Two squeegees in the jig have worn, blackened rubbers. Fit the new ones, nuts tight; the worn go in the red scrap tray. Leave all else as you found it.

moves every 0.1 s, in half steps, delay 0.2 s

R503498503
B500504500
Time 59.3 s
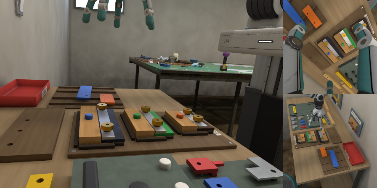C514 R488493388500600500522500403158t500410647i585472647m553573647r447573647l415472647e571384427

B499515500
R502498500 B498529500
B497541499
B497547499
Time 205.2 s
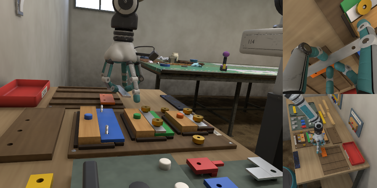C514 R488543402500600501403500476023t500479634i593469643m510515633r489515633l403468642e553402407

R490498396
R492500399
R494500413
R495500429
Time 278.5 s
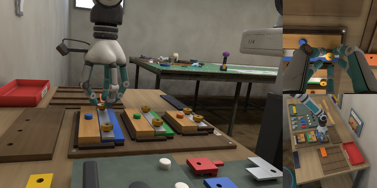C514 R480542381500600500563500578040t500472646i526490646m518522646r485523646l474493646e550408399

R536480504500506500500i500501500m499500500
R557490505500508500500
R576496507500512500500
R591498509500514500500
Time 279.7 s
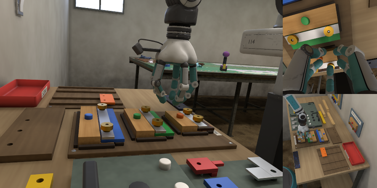C514 R529539385499600500582500558038t500473646i526492647m516522647r485522646l475492647e574386400

R534500504
hold
hold
R500498502
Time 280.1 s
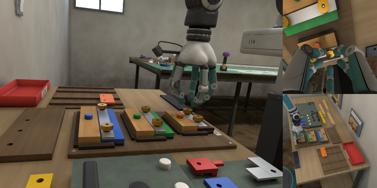C514 R537539385500600500584500554038t500473646i526492647m516522647r485522646l475492647e577384400

R503500503
R501510504
R501524504
R499530502
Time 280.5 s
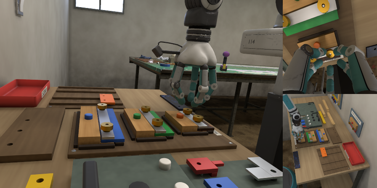C514 R537540385500600500584500554038t500473646i526492647m516522647r485522646l475492647e576385400

R500528502
R503516503
hold
hold
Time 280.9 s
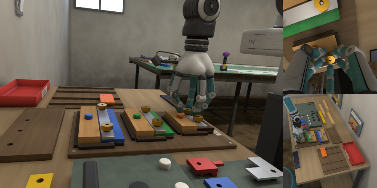C514 R537546385500600500584500554038t500473646i526492647m516522647r485522646l475492647e571388398

R500498502i499501500m499499500r500499500l502500500
Rt500504500i495502500m497496500r502496500l505501500
Rt500507500i492503500m495493500r504493500l508503500
Rt500510500m497496500r506491500l505502500
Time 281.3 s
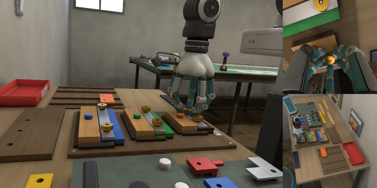C514 R537546385500600500584500554036t500474646i524492647m515521647r485521646l476492647e571388398

Rt500504500i494502499m497496499r503496500l506502499
Rt500504501i495501500m497496500r503496500l505501500
Rt500501499i496501498m497496498r502497498l505502498
Rt500505497i491503495m495493495r505492495l509503495
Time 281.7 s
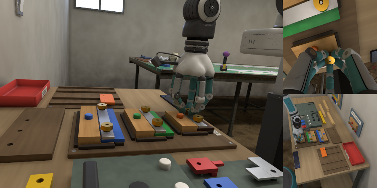C514 R537546385500600500584500554022t500481647i518494647m511516647r489515647l482494647e571388398

Rt500508495i487504492m492489492r508489492l513504492
Rm493490493r507490493
R502496501500496500500t500507496m493491494r507491494
R502496501500460500500
R502498501498420500500
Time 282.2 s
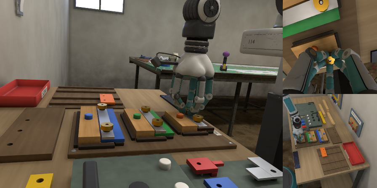C514 R537546385500600500584500555019t500483646i517495646m511514646r490514646l483494646e571388398

R500498502498398500500m492491494l513505492
R501498504500394500500t500508495i485503491m491489492r509489492l515506491
R500498502500392500500t500510494i483504490m490487491r510487490l517507489
R502498501500392500500
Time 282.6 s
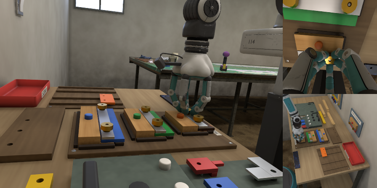C514 R537546385500600500539500592019t500483646i517495646m510514646r489514646l483494646e571388398

R502498501498394500500t500510495r511488491
R500496502498394500500
R500496502500394500500i483503490l517506490
R500498502500392500500
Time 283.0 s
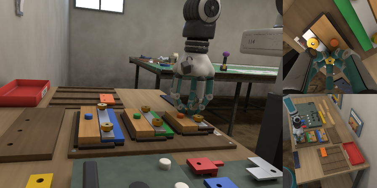C514 R537546385500600500462500592018t500483645i517495646m510514645r490514646l483494646e571388398

R500498502498392500500
R500498502498394500500
R500498502500394500500
R500498502500392500500
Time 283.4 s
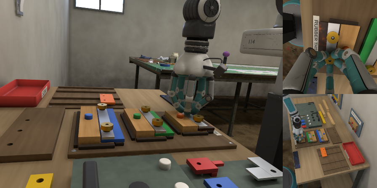C514 R537546385500600500407500537018t500483645i516495646m511514645r490514646l483494646e571388398

R500498502500392500500
R502498501498394500500
R502498501498394500500
R500496502500392502500
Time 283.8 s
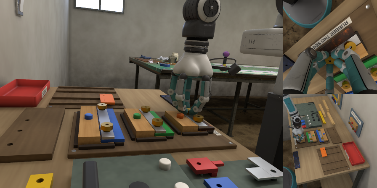C514 R537546385501600500405501468018t500483645i517495646m511513645r490514646l483494646e571389398

R500496502500392502500
R502498501500394500500m489489491r510488491
R502498501500394500500
R500498502500392500500
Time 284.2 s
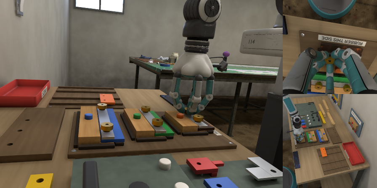C514 R537546385500600500457500410018t500483645i517495646m511513645r490514646l483494646e572388398

R500498502500392500500
R500498502498394500500
R500498502498394500500
R500496502500394500500
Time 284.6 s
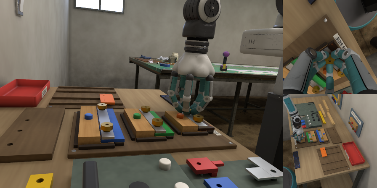C514 R537546385500600500543500410018t500483645i517495646m510514645r490514646l483494646e571389398

R502496501500392500500
R502498501500392500500
R503498503500394500500
R500498502498418500500
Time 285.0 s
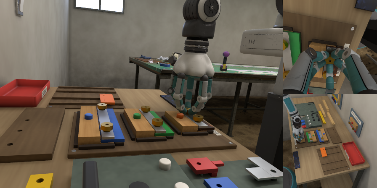C514 R537546385500600500595500468018t500483645i517495646m510514645r490514646l483494646e571388398

R502498501498460500500
Rt500508496i485502492m491490493r508490493l515505491
R502498501500498500500t500507496i487501493m492492494r507492494l513505492
Rt500506497m492493495r507493495l512504493
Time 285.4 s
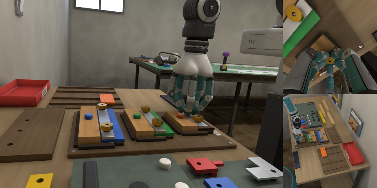C514 R537546385500600500599500514018t500483645i517495646m510514645r490514646l483494646e571388398

Rt500503499i494501497m496496498r504496498l506502497
R500498502500502500500t500501500i500501500m500499500r500499500l501500500
Rt500499500i501500500m500500499r500500499l499500500
R500498502500502500500r500500499
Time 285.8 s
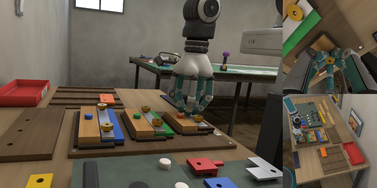C514 R537546385500600500599500515019t500483646i517495646m511514646r490514646l483494646e571388398

R503498503500526500500t500499499m500500499r500500499
R503498503500568500500t500499500i501499500m500501500r499501500l499500500
R500498502500596500500t500495500i505498500m502504500r497504500l495498500
R500498502500606500500t500492500i506498500m504507500r495507500l493497500
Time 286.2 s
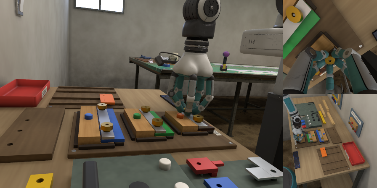C514 R537546385500600500600500500023t500481646i518495646m512515646r489515646l481494647e571388398

R502498501500608500500i506498500m504505500r496505500l494498500
R503498503500606500500t500496501m502503501r498503501
R503498503500606500500t500499501
R500500502500608500500
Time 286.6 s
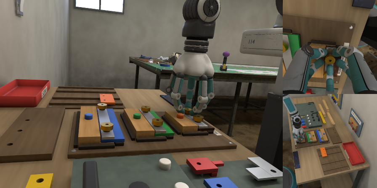C514 R537546385500600500577500437035t500474646i523493646m515520646r485521646l476492646e571388398

R500500502500608500500
R502498501500606500500
R502498501500606500500r499500500
R502498501500606500500
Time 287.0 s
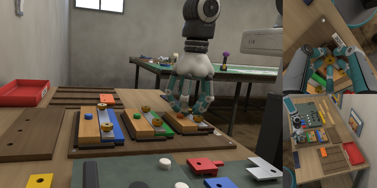C514 R537546385500600500499500400037t500473647i525492646m516521647r485521647l475492647e571388398

R501498504500606500500
R501498504500606500500
R500498502500608500500
R502498501500608500500
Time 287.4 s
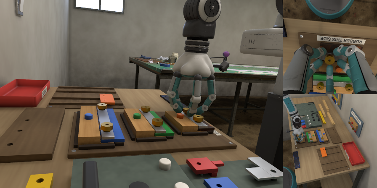C514 R537546385500600500428500431038t500473647i525492646m516521647r484521647l474492647e572388398

R502498501500606500500
R503500503500606500500
R501500504500608500500
R500498502498608500500
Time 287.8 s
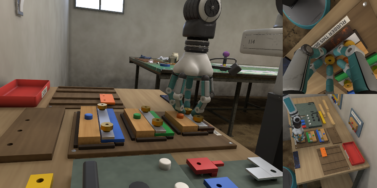C514 R537546385500600500400500503038t500473647i525492646m515521647r484521647l474492647e571388398

R502498501498606500500
R503498503500606500500t500504500i497501500m498497500r502497500l503501500
R500498502500606500500t500507500i494502500m496495500r504494500l507502500
R500498502500586500500t500510500i491503500m494492500r506492500l510503500
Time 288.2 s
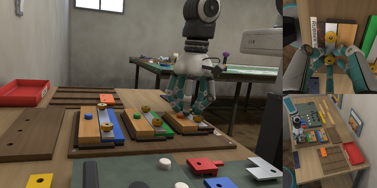C514 R537546385500600500433500574037t500473647i525492646m515521647r484521647l475492647e571388398

R502498501500544500500t500505500i495501500m497496500r503496500l505502500
Rt500505500i495501500m497495500r504496500l505502500
R500498502500498500500t500503498i497501498m498497498r502497498l504501498
R501498504500476500500t500507496i491503495m494491494r506491494l511503494
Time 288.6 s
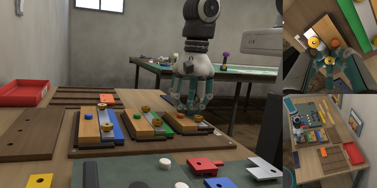C514 R537546385500600500476500597022t500481647i519494647m511515647r489516647l481494647e571388398

R501500504500436500500t500509495i488504493m492489492r508488492l514504492
R502498501498406500500t500509495r508490493
R502496501498396500500t500510495i487503493m492489493r509489493l514505492
R502496501500394500500t500511494i485504492m491487492r511487491l516505491
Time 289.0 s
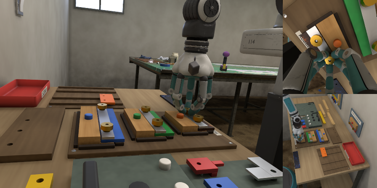C514 R537546385500600500447500585019t500483646i517495646m510514646r489514646l483494646e571389398

R500498502500392500500t500512493i484504490m490486490r511486490l517505489
R500498502500392500500i484504491r511487490l517505490
R500498502500394500500
R502498501498394500500
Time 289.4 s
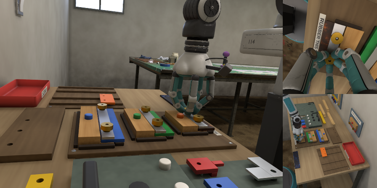C514 R537546385500600500402500522018t500483646i517495646m510513646r489513646l483495646e571389398

R502498501498392500500
R501496504500392500500
R500496502500392500500
R500498502500394500500
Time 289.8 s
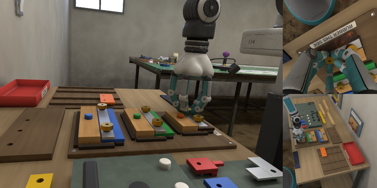C514 R537546385500600500416500445018t500483646i517495646m510513646r489513646l483495646e571388398

R502498501498394500500
R502498501498392500500
R501498504500392502500
R500498502500394502500
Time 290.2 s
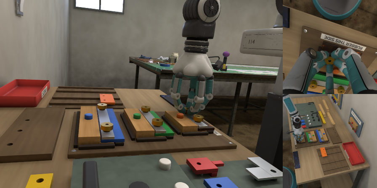C514 R537546385501600500471500404018t500483646i517495646m510513646r489513646l483495646e571388398

R500496502500394500500
R500496502500394500500
R500498502500392500500i484503491m489487491r512488491l517504490
R502498501498392500500
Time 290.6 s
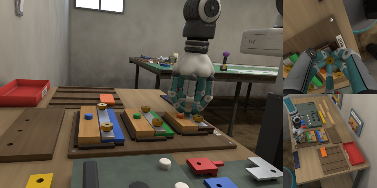C514 R537546385500600500557500418018t500483646i517495646m510513646r489513646l483495646e571388398

R500498502498394500500
R501496504500394500500
R500496502500410500500
R502498501500450500500
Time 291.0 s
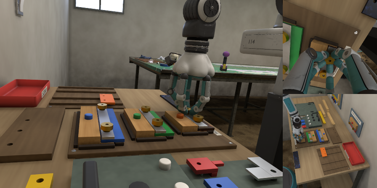C514 R537546385500600500599500483018t500483646i517495646m510514646r490514646l483495646e571388398

hold
Rt500509496i488501494m492490493r509491493l513502493
Rt500508496m492491494l512501494
Rt500505498i493501497m495494497r505495497l508501497
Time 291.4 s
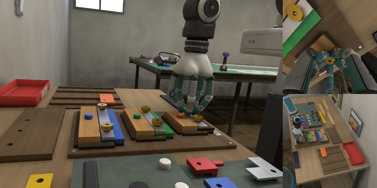C514 R537546385500600500599499515018t500483646i517495646m510514646r490514646l483495646e571389398

Rt500501499i499501499m499499499r501499499l502501499
R500498502498502500500t500500499i500501500m500501500r500501500l500501500
Ri500500499l500500499
R500498502500518500500t500499499i500500499m500500499r500500499l499500499
R502498501500558500500t500499500i501499499m500500499r499500499l499499499
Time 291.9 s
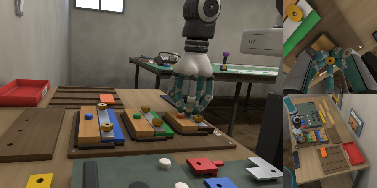C514 R537546385500600500599500514022t500482646i519495646m511515647r489515647l482495647e571388399

R502498501500592500500t500496500i504499500m502503500r497503500l496498500
R503498503500606500500t500493500i507497500m504507499r495506500l493497500
R501498504500606500500t500493501i506498501m504508500
R500498502500606500500m503505500r498504500
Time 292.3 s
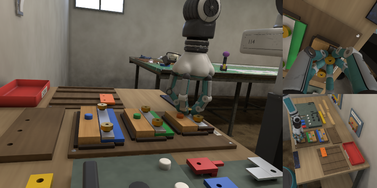C514 R537546385500600500590500457029t500478646i522493646m513518646r487518646l478493646e572388398

R502498501500606500500m501502501
R502498501500608500500
R503498503500608500500
R500498502500606500500m500499500
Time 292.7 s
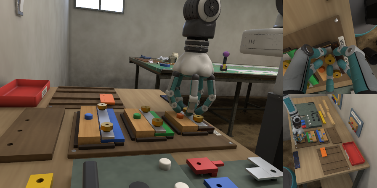C514 R537546385500600500542500409038t500473647i525492646m516522646r484521646l474492646e572388398

R500500502500606500500
R502500501500606500500
R503498503500608500500
R501498504500608500500
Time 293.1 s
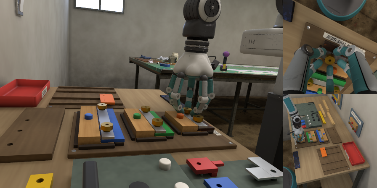C514 R537546385500600500464500407038t500473647i525492646m516522647r485522646l474492646e572388398

R500498502500606500500
R502498501500606500500
R502498501498606500500
R501498504498606500500
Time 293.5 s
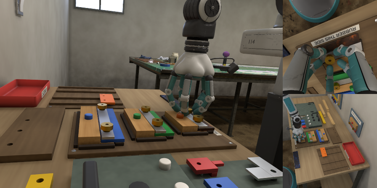C514 R537546385500600500408500461038t500473647i525492646m516521647r485522646l474492646e572388398

R501498504500608500500
R502498501500608500500
R502498501500606500500
R502498501500606500500t500503500i498500500m498498500r501498500l502500500
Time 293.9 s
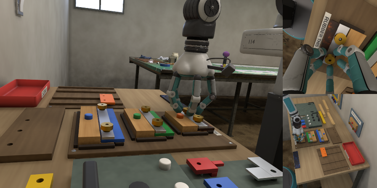C514 R537546385500600500412500548038t500473647i525492646m516521647r485522646l474492646e572388398

R500498502500606500500t500507500i495501500m496495500r503496500l505502500
R501500504500594500500t500510500i491503500m494493500r505493500l508503500
R501500504498554500500t500506500i491503500m497496500r506492500l510503500
R502498501t500505500i495502500m497496500r503496500l504501500
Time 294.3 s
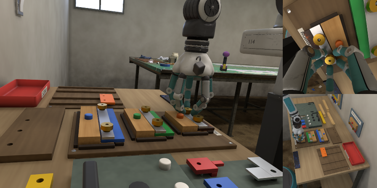C514 R537546385500600500462500592031t500477647i523492646m514519647r486519646l477492646e572388398

R502498501500498500500t500500499m498497500l504501500
R502498501500484500500t500505497i494502496m496495497r503495496l504501497
R502498501500446500500t500510495i487504493m493490493r507489493l511504494
R501498504500410500500t500511495i487504492m493489492r508489492l512504493
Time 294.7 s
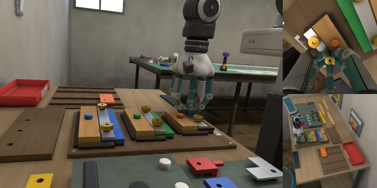C514 R537546385500600500472500596021t500481647i518495647m510515647r489516647l482494647e571388398

R501498504500394500500i487503493r509489493
R500498502498394500500t500512494i485504491m493487492r511487491l514505491
R502498501498394500500t500513493i484505490m492486491r512486490l516506490
R502496501500392500500
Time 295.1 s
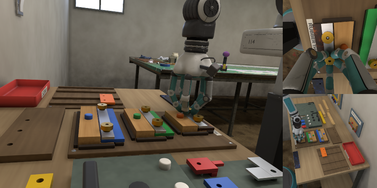C514 R537546385500600500421500561019t500483646i516495646m509514646r489515646l483494646e571388398

R500496502500392502500r511485490l515505491
R500498502500392500500
R500498502500394500500
R500498502498394500500
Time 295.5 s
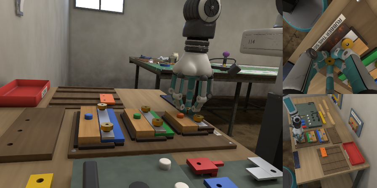C514 R537546385500600500403500476019t500483646i516495646m510514646r489515646l483495646e571388398

R500498502498394500500
R500498502500392500500
R500498502500392500500
R500498502500394500500
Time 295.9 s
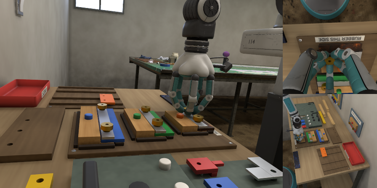C514 R537546385501600500449500414019t500483646i516494646m510514646r489514646l483495645e571389398

R500496502499394502500
R500496502498392500500
R503498503500392500500
R503498503500394500500
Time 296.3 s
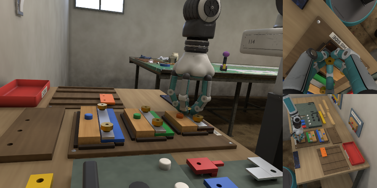C514 R537546385500600500526500404019t500483646i516495646m510514646r489515646l483495645e571388398

R502498501498394500500
R500498502498394500500
R500498502500392500500
R502496501500392500500
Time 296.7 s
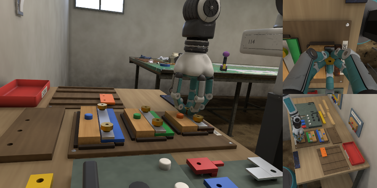C514 R537546385500600500587499451019t500483646i516495646m510514646r489515646l483495645e571388398

R502496501500402500500
R503498503498442500500
R501498504498480500500
Rt500511494i487505493m493489493r510487491l513503493
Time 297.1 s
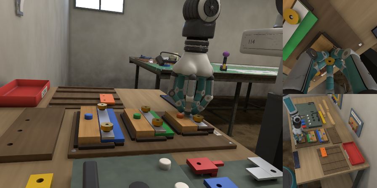C514 R537546385501600500599499512019t500483646i516495646m510514646r489515646l483495645e572388398

Rt500509496i490504495m494491495r509489493l510502495
Rt500506497i493503496m496493496r506492495l507501496
R502498501500502500500t500502499i497501499m499498499r502498499l502501499
Rt500500499i500500499m500500499r499500500l500501500
R502498501500502500500l499500500
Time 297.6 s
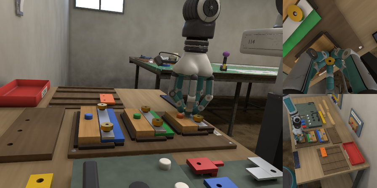C514 R537546385500600500599500515020t500482647i517494646m510514646r489515646l483495646e571388399

R502498501500512500500t500499499i500500499m500500499r499500499
R500498502500550500500t500499500i500500499m500501500r500501500l499500500
R500498502500588500500t500497500i503499500m502503500r498503500l497499500
R500498502500604500500t500493500i507498500m504506500r496506500l492497499
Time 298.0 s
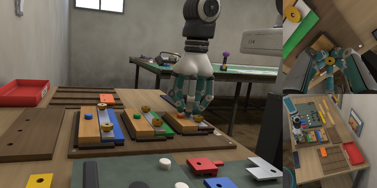C514 R537546385500600500600500506023t500481646i518494646m511515646r488516646l481495646e571388398

R502498501500606500500t500493500i507498501m505507500r496505500l493497500
R502498501500606500500m503504500l496498500
R503498503500608500500l499499501
R501498504500608500500
